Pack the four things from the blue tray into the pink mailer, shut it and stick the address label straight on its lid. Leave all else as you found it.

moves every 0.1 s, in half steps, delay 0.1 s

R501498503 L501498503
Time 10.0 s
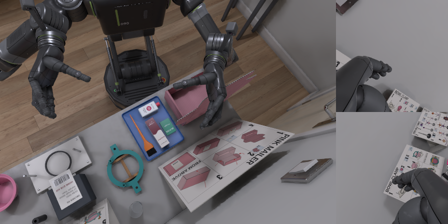C571 R451613296575504434434507425096t515488623i521606624m504606625r487607622l472604602e372658342 L527613293419494442442500581096t515512623i521394624m504394625r487393622l472396602e581680376

B496502504
B485508515
B471514529
B460520542
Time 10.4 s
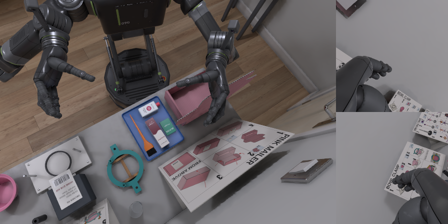C571 R456614298577504436436508424096t515488623i521606624m504606625r487607622l472604602e374658343 L531613297420495440440500580096t515512623i521394624m504394625r487393622l472396602e583680381

B451524550
B448525553
B451523550
B458520543
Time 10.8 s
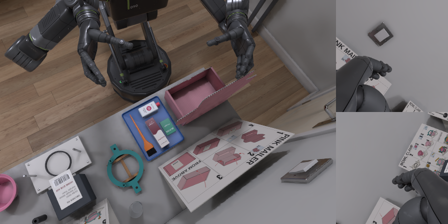C571 R480612323585504448448506415096t515488623i521606624m504606625r487607622l472604602e391658351 L555612333430494429428501570096t515512623i521394624m504394625r487393622l472396602e593680418

B469515532
B483509518
hold
R498502492
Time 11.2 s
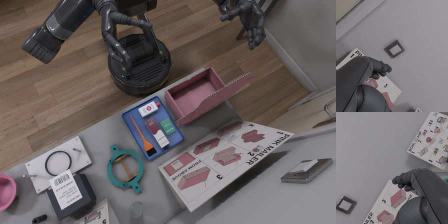C571 R491612337589504455455506411096t515488623i521606624m504606625r487607622l472604602e403658359 L565612353436494423423501564096t515512623i521394624m504394625r487393622l472396602e596680445

hold
hold
hold
hold
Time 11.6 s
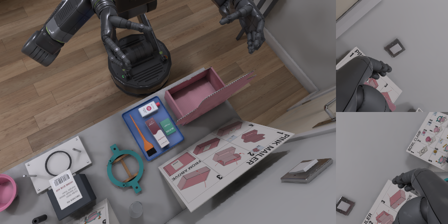C571 R491613334589504455455507411096t515488623i521606624m504606625r487607622l472604602e403658359 L565613350436495423423500564096t515512623i521394624m504394625r487393622l472396602e596680445

hold
hold
L499498502
Ri499500500m500493500r500499500
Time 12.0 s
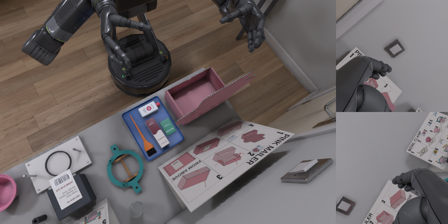C571 R491613335589504455455507411096t515488623i521606624m504606625r487607622l472604602e403658359 L565613351436495423423500564096t515512623i521394624m504394625r487393622l472396602e596680445

R500496504i497500500m500467494r500480501l501492504 L500496504
Ri495500500m501445473r501448487l503463506
Ri495500500m502449457r502437457l507439486
Rm502472461r502458447l506447460
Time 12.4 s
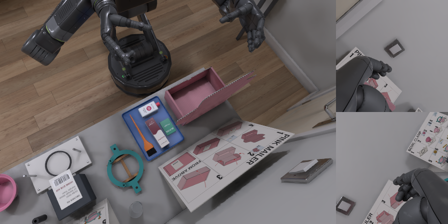C571 R491613335589504455455507411079t515488623i517605624m504560609r488567616l474579609e403658359 L564612351436495423423500564096t515512623i521394624m504394625r487393622l472396602e596680445

Rr502486461l505474456
Rm500498492r501499487l501496474
Rm500500495r500500498l500500492
Rm500500496r500500498l500500498
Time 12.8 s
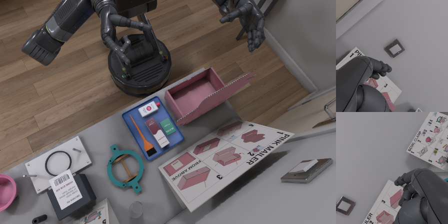C571 R491613335589504455455507411071t515488623i515605624m506543578r490539569l479539564e403658359 L565612351436495423423500564096t515512623i521394624m504394625r487393622l472396602e596680445

Rl500500498
hold
R506500506501496498500r500500499l500500498
R512502507505492496500r500501499l500500498
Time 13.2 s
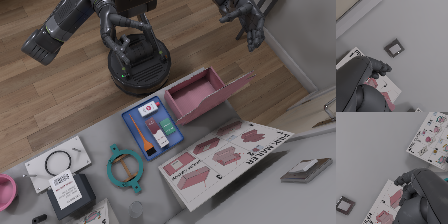C571 R491613335589504455455507411072t515488623i515605624m506543575r490540567l479539562e403658359 L565612351436495423423500564096t515512623i521394624m504394625r487393622l472396602e596680445

R520504510509488494500e502496501
R526504514513486491500e503492499
R533506519515482491500e501492498
R539506525522476488500e501494498
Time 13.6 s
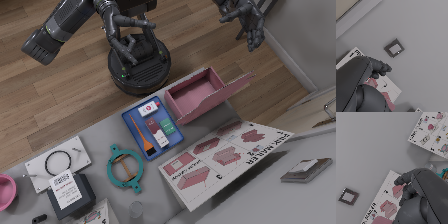C571 R496614337593502463463516408072t515488623i515605624m506543575r490540566l478539560e403658359 L565612351436495423423500564096t515512623i521394624m504394625r487393622l472396602e596680445

R544508528527472487500e501494498
R547508534532470483500e501494498
R550510541537466479500e503496499
R550508544546466477500e501494498
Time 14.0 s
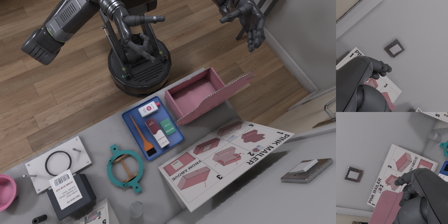C571 R505616343598496482485537408072t515488623i515605624m506543575r490540566l479539560e404656358 L565612351436495423423500564096t515512623i521394624m504394625r487393622l472396602e596680445

R547502549551464476500e503492499
R546498555559462474500e503490499
R542492557567462473500e503490499
R539484558575464472500e504488498
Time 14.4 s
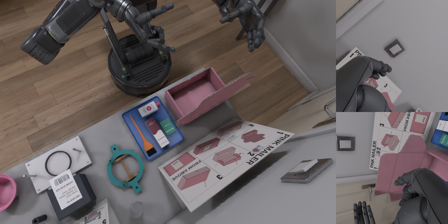C571 R515616354598480503516569429072t515488623i515605624m506543575r490540566l479539560e404655358 L565613351436495423423500564096t515512623i521394624m504394625r487393622l472396602e596680445

R534474559582464471500e504488498
R527466555589464471500e504490498
R522456547596466471500e503488499
R517446537604468471500e506488499
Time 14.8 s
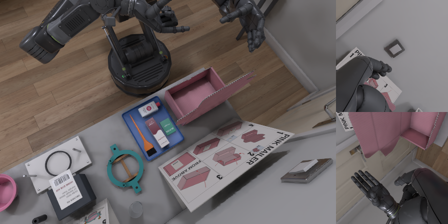C571 R522610365589456507545588485072t515488623i515605624m506543575r490540566l479539560e405652357 L565613351436495423423500564096t515512623i521394624m504394625r487393622l472396602e596680445

R513438525611470474500e504486498
R511434509616470474500e507488497
R510432492619472476500e509486496
R511436476624472477500e512488496
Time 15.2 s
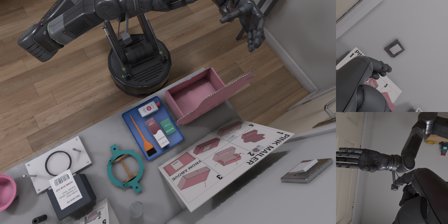C571 R524597367580442482556559559072t515488623i515605624m506543575r490540566l479539560e406649357 L565612351436494423423500564096t515512623i521394624m504394625r487393622l472396602e596680445

R513442461627474479500e518486495
R519452444630476481500
R526466429632478482500
R534486417634484483500
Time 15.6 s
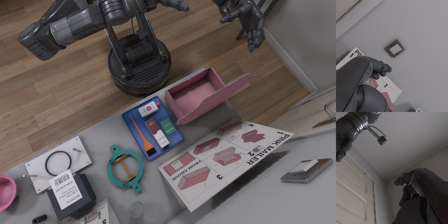C571 R527587356578462450545479587072t515488623i515605624m506543575r490540566l479539560e409645356 L565612351436495423423500564096t515512623i521394624m504394625r487393622l472396602e596680445

R538506410631490484500
R539528404628496484500
R538548403626502485500e534476495
R536568402624510484500e537468497
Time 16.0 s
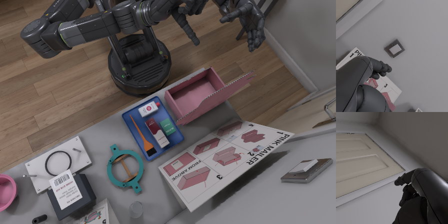C571 R535592336580506440533412535072t515488623i515605624m506543575r490540566l479539560e414639355 L565612351436494423423500564096t515512623i521394624m504394625r487393622l472396602e596680445

R527580408616518486500e533464500
R515594413610528487500e535464501
R501598420603536487500e528462504
R488602433595542489500e530462505
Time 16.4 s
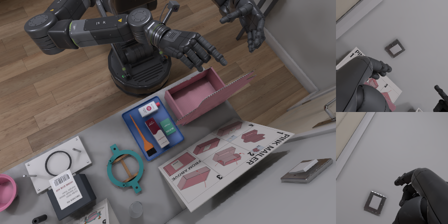C571 R539611317575543449520413455072t515488623i515605624m506543575r490540566l479539560e421633355 L565613351436495423423500564096t515512623i521394624m504394625r487393622l472396602e596680445

R474602443586548491500e529464507 Le498498503
R463598453576552492500e531466508
R455594462568556493500e531468508
R446584473560558495500e522468509
